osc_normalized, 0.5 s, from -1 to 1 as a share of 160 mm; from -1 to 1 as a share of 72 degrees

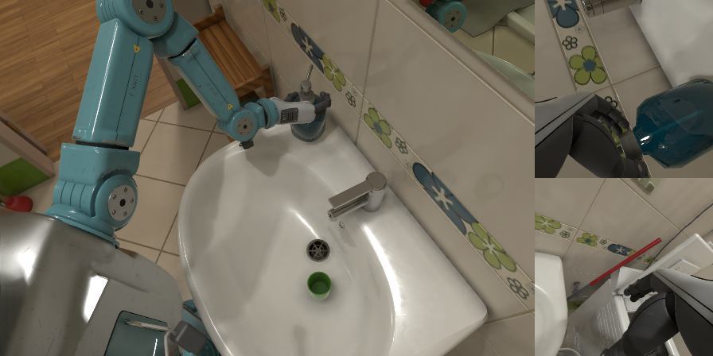R 433 32 1245, 0 0 -100, 100 0 0, 96, tips 15 -12 123, 21 106 124, 4 106 125. L 279 673 1010, 2 90 -43, -100 1 -1, 51, tips 15 -14 125, 21 -80 126, 4 -80 126. Camera 440 112 1712, -24 41 -88, 95 29 -13

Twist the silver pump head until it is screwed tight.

[0.000, 0.000, 0.000, 0.000, 0.000, 0.000, -1.00, 0.000, 0.000, 0.000, 0.000, 0.000, 0.000, 0.000, 0.000, 0.000, 0.011, 0.010, 0.001, 0.024, 0.014, 0.389, -0.08, 0.000, 0.000, 0.000, 0.000, 0.000, 0.000, 0.000, 0.000, 0.000]
